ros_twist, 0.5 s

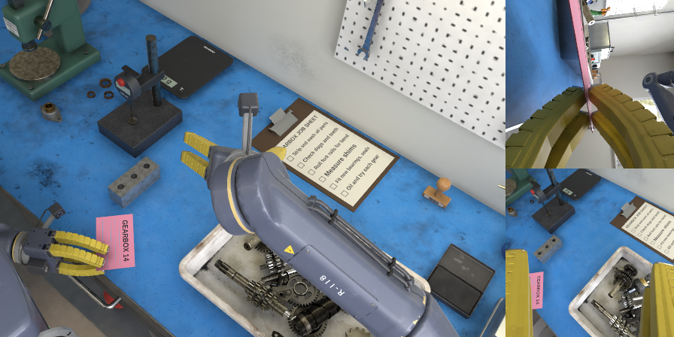R 455 -95 399, 52 58 -62, 64 -75 -16, 110. L 286 81 61, 56 -83 0, 0 0 100, 0. Camera 30 -451 1063, 50 37 -78, 66 -75 7

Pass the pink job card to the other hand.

right_twist: {linear: {x: 0.000, y: 0.000, z: 0.000}, angular: {x: 0.00, y: 0.00, z: 0.00}}
right_gripper: {position: 0.110}
left_twist: {linear: {x: 0.131, y: -0.002, z: 0.156}, angular: {x: 0.00, y: 0.00, z: -0.40}}
left_gripper: {position: 0.000}
